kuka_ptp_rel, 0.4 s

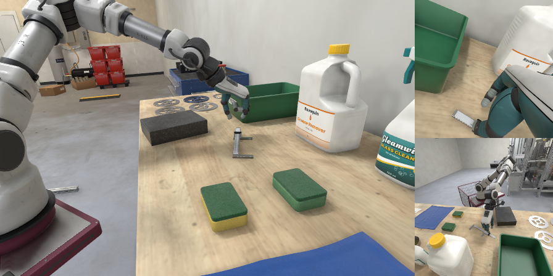R joints 151 -49 106 111 75 28 -16, 838 -370 966, 15 6 -99, 44 -90 2, 16, tips 15 25 124, 15 68 125, 6 44 75, -10 40 66. Camera 164 -666 1207, 78 48 -40, 50 -86 -5

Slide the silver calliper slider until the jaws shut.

PTP_REL {A1 3.82, A2 -0.29, A3 5.51, A4 2.80, A5 21.73, A6 -1.19, A7 -12.39}
GRIP(15.6)
